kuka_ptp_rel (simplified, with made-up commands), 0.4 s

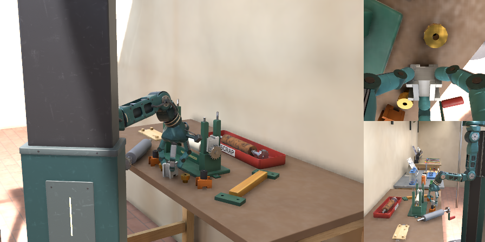R joints 38 -6 106 -11 -63 -155, 334 -202 47, 5 8 -100, -52 85 4, 40, tips 0 -25 152, 22 13 152, -29 17 156. Torso joints 782. Base. Camera -1183 -336 574, 97 7 -24, 7 -100 1

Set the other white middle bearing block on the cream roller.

PTP_REL {A1 -5.37, A2 5.36, A3 7.07, A4 -3.70, A5 -13.99, A6 4.23}
GRIP(25.0)
